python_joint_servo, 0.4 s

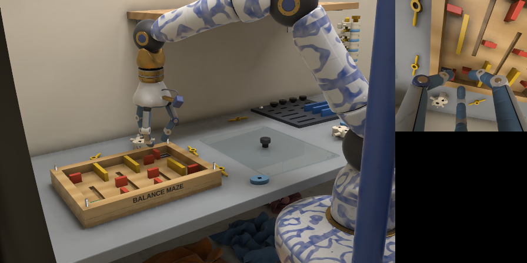R joints -49 24 -13 85 2 68 -38, 457 303 88, 8 -1 -100, 27 96 1, 32, tips 0 -24 147, 21 12 146, -21 12 147. Torso joints 374. Base. Camera -449 739 433, 81 -50 -32, -54 -84 -3
arm.servo_j([-0.851, 0.420, -0.231, 1.487, 0.038, 1.191, -0.669])
arm.gripper.move(0.032)
arm.move_thumb(0.000, -0.024, 0.147)
arm.move_index(0.021, 0.012, 0.146)
arm.move_middle(-0.021, 0.012, 0.147)
torso.move(0.374)
base.move(0.000, 0.000, 0.000)

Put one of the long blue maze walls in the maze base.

arm.servo_j([-0.748, 0.198, -0.319, 1.817, -0.006, 1.030, -0.625])
arm.gripper.move(0.033)
arm.move_thumb(0.000, -0.024, 0.146)
arm.move_index(0.021, 0.013, 0.146)
arm.move_middle(-0.021, 0.012, 0.146)
